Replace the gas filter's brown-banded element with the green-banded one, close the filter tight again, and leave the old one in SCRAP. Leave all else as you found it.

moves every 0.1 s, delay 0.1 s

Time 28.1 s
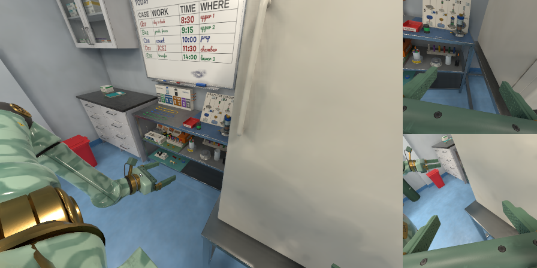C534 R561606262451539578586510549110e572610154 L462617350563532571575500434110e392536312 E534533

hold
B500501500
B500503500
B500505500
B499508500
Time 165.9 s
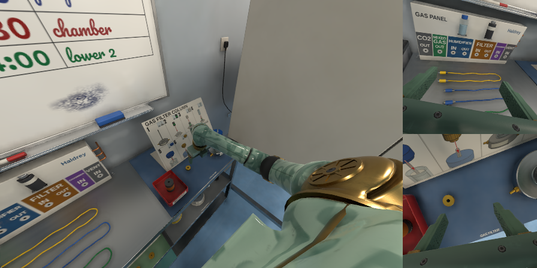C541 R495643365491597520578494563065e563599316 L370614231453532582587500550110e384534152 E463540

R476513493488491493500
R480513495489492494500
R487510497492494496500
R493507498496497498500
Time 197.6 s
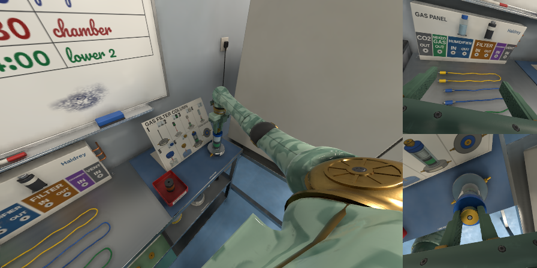C541 R526624400500600499585500553027e555576334 L370615231453532582587500550110e384534152 E463540

R500500499500553500500
R500500499500552500500
R500500499500552499500
R500500499499552499500
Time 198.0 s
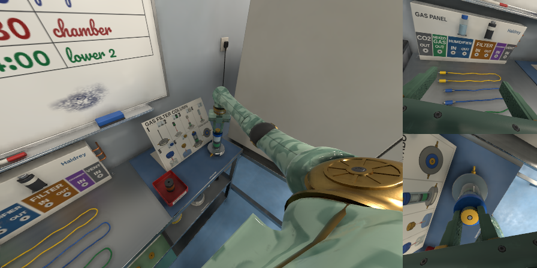C541 R526625400500600500598500478027e554576334 L370615231453532582587500550110e384534152 E463540

R500500499499552500500
R500500499500552500500
R501500499500553499500
R501500499500553499500
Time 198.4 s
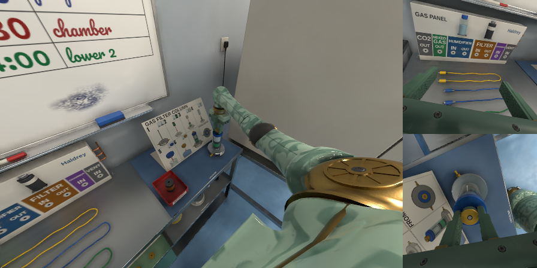C541 R526625400500600500553500415027e554576334 L370615231453532582587500550110e384534152 E463540

R500500499500552500500
R500500499500551500500
R500500499500552500500
R501500499499552500500
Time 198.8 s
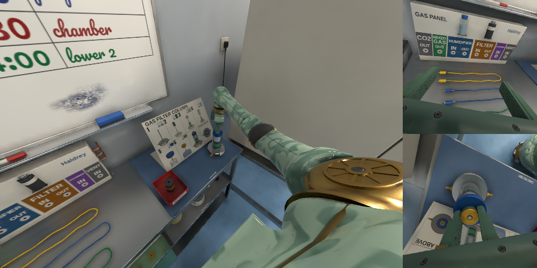C541 R525625400500600500477500403027e553577334 L370615231453532582587500550110e384534152 E463540

R501500499499548499500
R501500499500531499500
R500500499500511500500
hold
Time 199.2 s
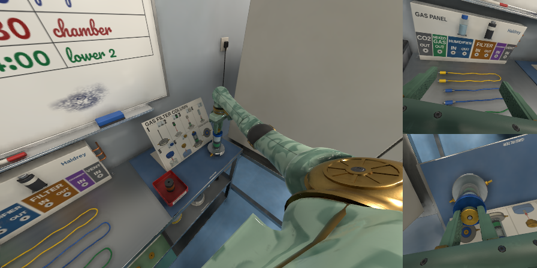C541 R526625400500600500428500431027e553577334 L370615231453532582587500550110e384534152 E463540

hold
R500500499500515500490
R500500499500530500500
R500500499500535500500
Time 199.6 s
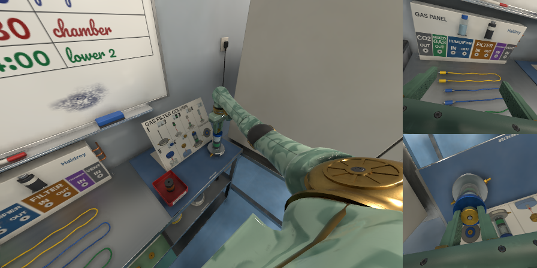C541 R526625400500600500418500443027e552577334 L370615231453532582587500550110e384534152 E463540

R500500499500536500500
R500500499500536500500
R500500499500535500500
R500500499500535500500
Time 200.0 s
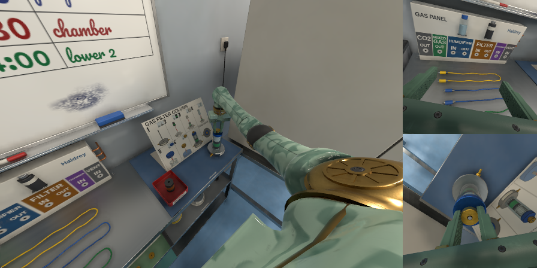C541 R526625400500600499400500493026e552578333 L370615231453532582587500550110e384534152 E463540

R500500499500536500500
R500500499500536500500
R500500499500536500500
R500500499500536500500
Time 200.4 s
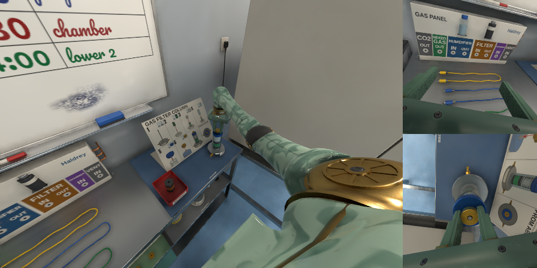C541 R525625400500600500411500546026e551578333 L370615231453532582587500550110e384534152 E463540

R501500499500534499500
R501500499500527499500
R501500499499518500500
R500499499500500500500
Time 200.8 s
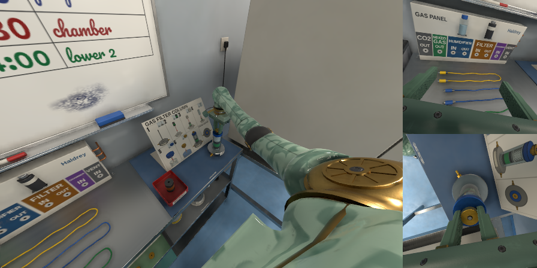C541 R526625400500600500438500579026e551579333 L370615231453532582587500550110e384534152 E463540

hold
hold
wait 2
R501499499500499500500
R501499499500505500500
